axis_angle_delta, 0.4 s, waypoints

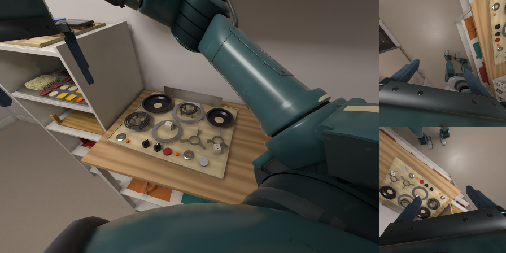R 416 26 433, 0 0 -100, 0 100 0, 110. L 328 296 493, 0 0 -100, 0 -100 0, 110. Base. Head -34 46. Camera 96 -46 563, 58 -39 -72, -56 -83 0

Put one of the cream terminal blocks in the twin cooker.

right position: 5.6 -8.9 -9.2; rotation: -0.01 -0.01 -1.00 13.6; gripper: 7.0
base: 0.0 0.0 0.0
